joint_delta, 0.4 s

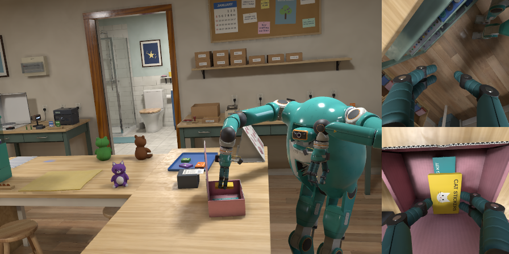R joints 97 27 -75 52 81 -87 -8, 622 -87 111, 14 -11 -98, 60 80 0, 50, tips 0 -33 145, 12 35 146, -12 34 146. L joints 59 75 -38 131 85 -97 67, 369 255 137, 14 1 -99, -99 0 -14, 32, tips 0 25 146, 12 -24 147, -12 -25 147. Torso joints 478. Base. Camera 1637 1180 732, -55 -81 -21, -81 58 -8

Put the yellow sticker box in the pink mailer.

R474489495494483525503486t500510498i500493499m500489498 L500500500499500500500499t500500500i500499500m500500500 B500500500
